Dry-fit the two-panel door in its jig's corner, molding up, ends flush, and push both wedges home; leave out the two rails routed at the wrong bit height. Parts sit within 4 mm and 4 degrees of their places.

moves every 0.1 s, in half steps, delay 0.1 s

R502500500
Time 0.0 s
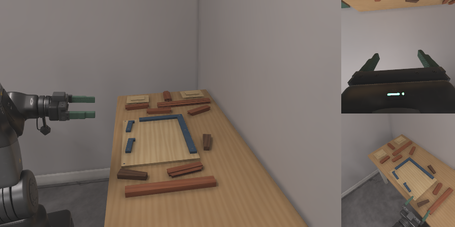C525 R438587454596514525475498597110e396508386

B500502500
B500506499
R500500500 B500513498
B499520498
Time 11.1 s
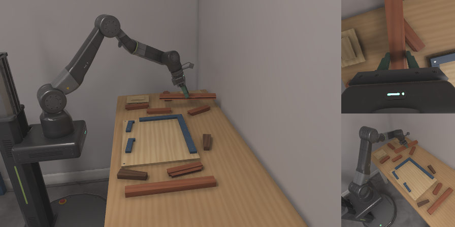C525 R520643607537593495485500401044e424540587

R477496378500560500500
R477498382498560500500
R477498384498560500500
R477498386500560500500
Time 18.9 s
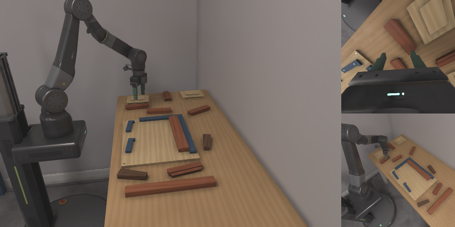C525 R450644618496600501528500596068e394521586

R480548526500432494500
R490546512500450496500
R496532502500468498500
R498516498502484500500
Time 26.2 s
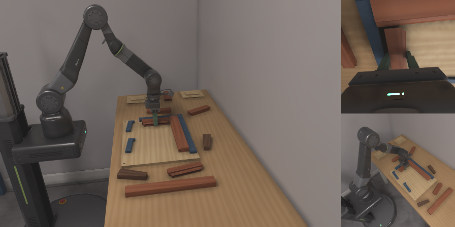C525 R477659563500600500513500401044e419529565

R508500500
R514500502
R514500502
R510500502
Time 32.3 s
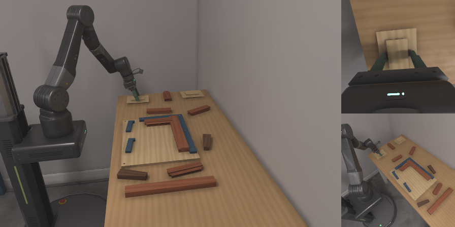C525 R445660651531595503509500400057e389531609

hold
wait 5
R500474498
R500450492
R508430470
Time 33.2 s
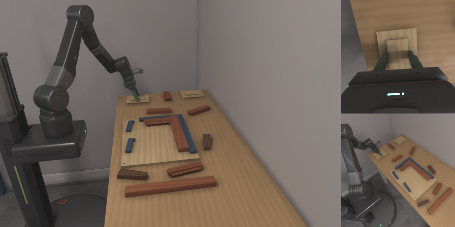C525 R445656651531595503509500400057e387528605

R518428444
R527448416
R533478400500498500500
R535494394
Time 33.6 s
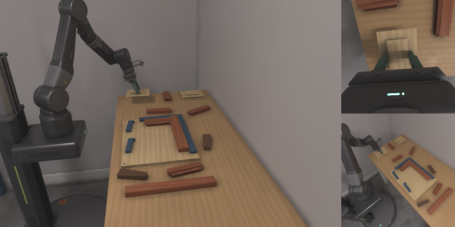C525 R449644637531595503509500400057e386521591

R535498392
R535498392
R535498392
R535498392500498500500
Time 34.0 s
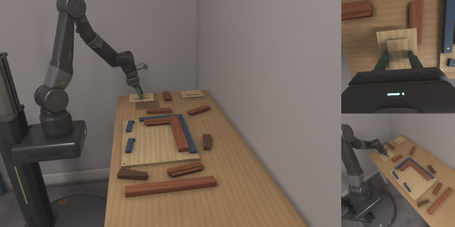C525 R457644613531595503510500401057e389518580

R535498392
R535498392
R535498392498500498500
R535498392
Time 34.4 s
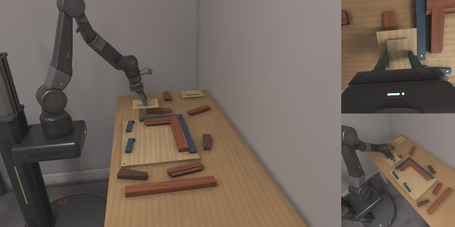C525 R465644590530595504511501401057e392516571

R535498394
R537496394500498500500
R537498394
R535498394
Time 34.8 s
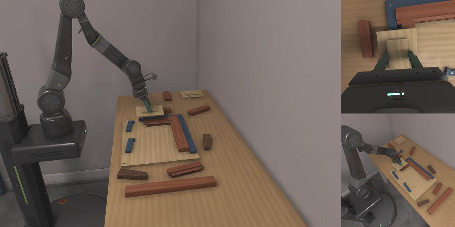C525 R473644563531595505513501401057e397517561

R533500396498500500500
R529506410
R524512428
R516518456
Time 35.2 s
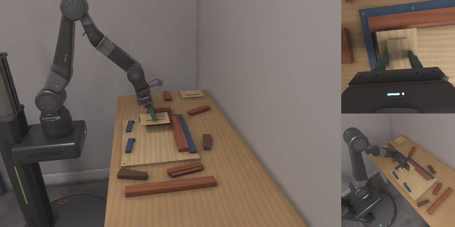C525 R480646544531595504513500401057e403519554

R506522482
R500512496
hold
hold
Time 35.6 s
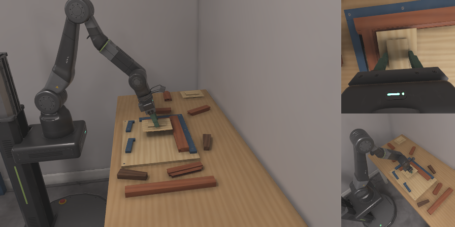C525 R481649541531595504513500401057e407520553

R498498500
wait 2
R498498502
hold
R496498502
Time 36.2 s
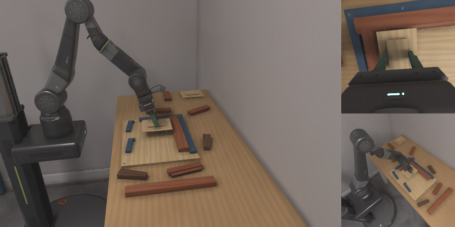C525 R481649541531595504513500401057e407520553

hold
hold
hold
R498506502
R498514504
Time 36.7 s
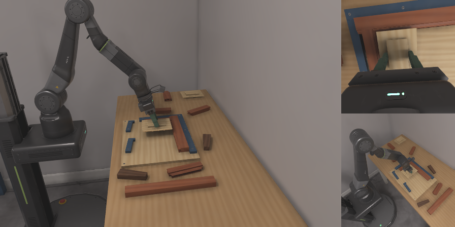C525 R480649542531595504513500401057e407521553

R498522502
R496528500
R496526500
R498516500
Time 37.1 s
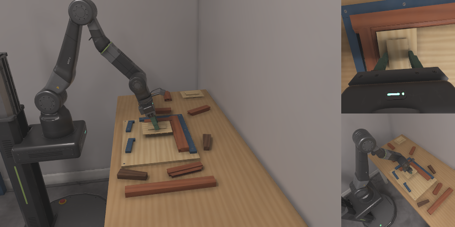C525 R480655542530595504513500401057e411523553

R500508500
R502502500
R508500502
R514498502
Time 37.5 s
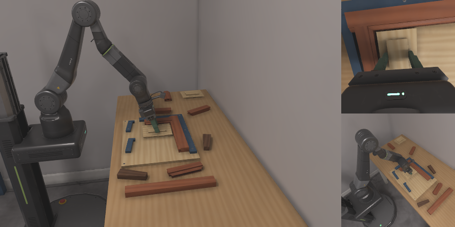C525 R481657542531595504513500401057e413524553

R514498504
R510500504
R504500508
R498498512
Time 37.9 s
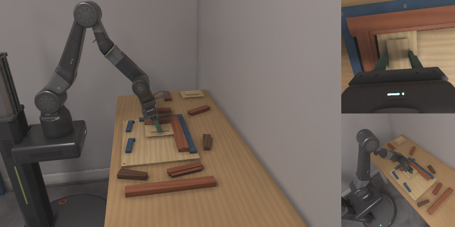C525 R484657543531595504513500401057e414525554

R496498520
R494498526
R494498528
R494498524
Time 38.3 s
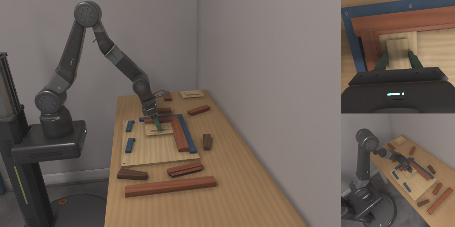C525 R483657547531595504513500401057e414524557

R496498516
R496498510
hold
hold
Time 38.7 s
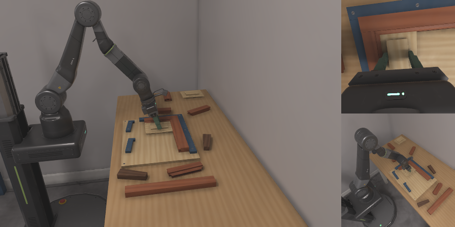C525 R483657550531595504513500401057e413524558

R498500502500500500510
R498500502500500500509
hold
hold
hold
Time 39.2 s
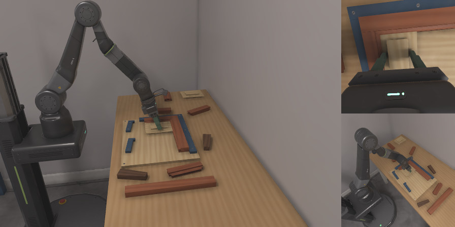C525 R483657550531595504513500401067e414524558

hold
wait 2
R498476500
R498450506500498498500
R500434534500488498503
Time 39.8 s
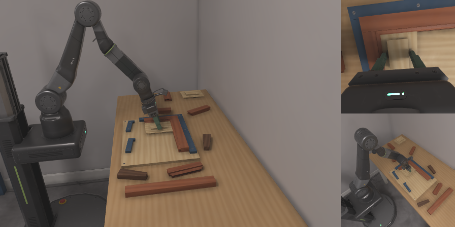C525 R483653551531595504513500401066e409522558

R504434564500476500500
R509456588500466500500
R509482602502462500500
R509496604502462500500
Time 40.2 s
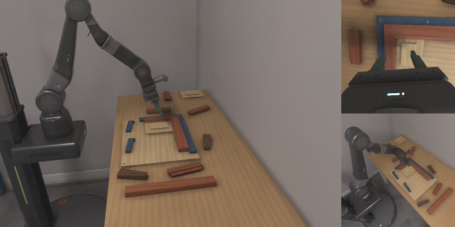C525 R485642569529595511536500407069e404520562

R507498600500462498500
R505498594500462498500
R505498592502460500500
R507498588502460500500
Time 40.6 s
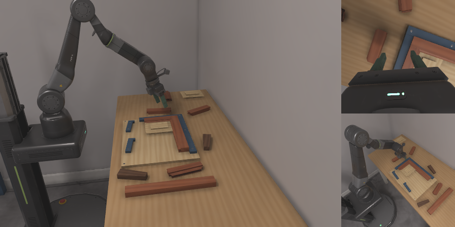C525 R487642587527595518558499419069e406522570

R507498586502462500500
R505498586502462500500
R505498586502462500500
R505498586502462498500
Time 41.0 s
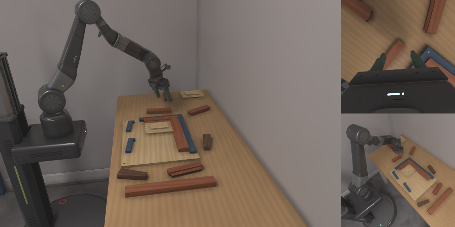C525 R488642607520595525579500439069e409526577

R505498586502462498500
R505498586502462500500
R505498588502462500500
R505500590502462500500
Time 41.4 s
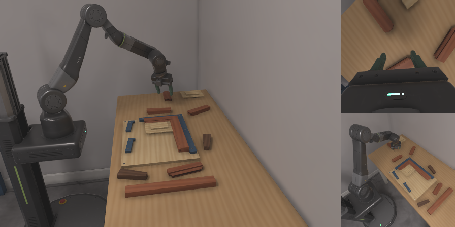C525 R490642628511594531595500468069e413531585

R505500592502460500500
R505508594502462500500
R503518594502464500500
R498534576502468500500
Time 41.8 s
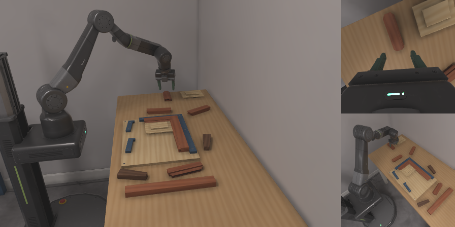C525 R492644647502594533600500493069e419540596

R498546552502474500500
R496542528502482500500
R496530512502490500500
R496514502
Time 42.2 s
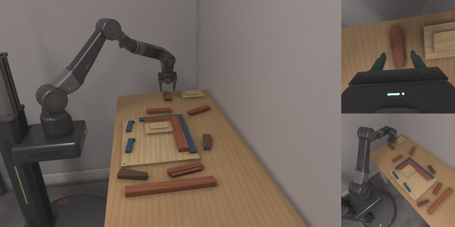C525 R492653657496594534599500511069e423548602

hold
hold
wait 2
R500496496
hold
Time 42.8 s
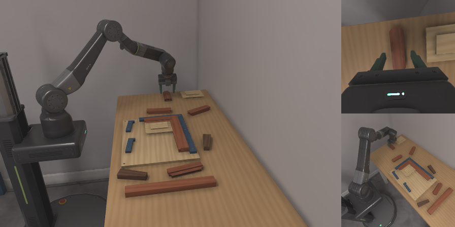C525 R492654657496594534599500511069e424548602

hold
hold
R496510502
R496522506500498498500
R496528508
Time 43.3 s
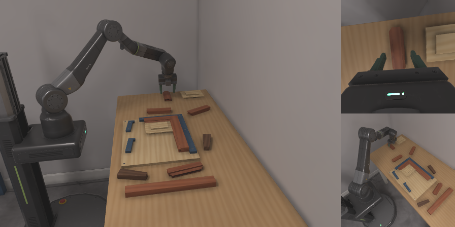C525 R491656658496594534599500511069e424550603

R496526508500500500500
R496520506
R496512502
hold
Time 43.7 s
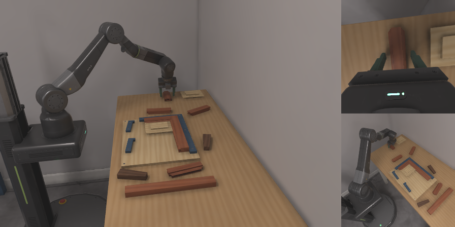C525 R491661660496594534599500512069e425552605

hold
R498498498500500500461
hold
hold
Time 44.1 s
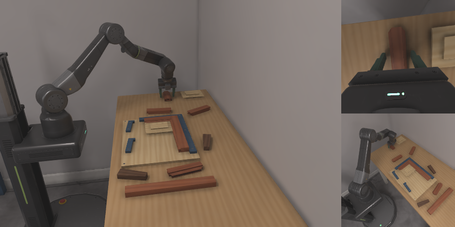C525 R491661660496594534599500512062e425552605

R500498498
hold
hold
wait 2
R498476498
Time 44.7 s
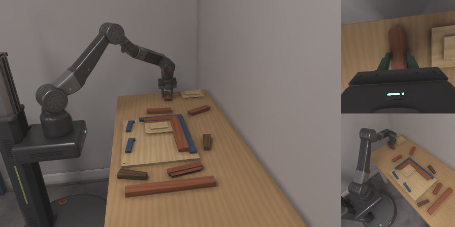C525 R491661660496594534599500512044e425552605

R498450494
R498426476500508500500
R496418452500518500500
R493440420500526500500
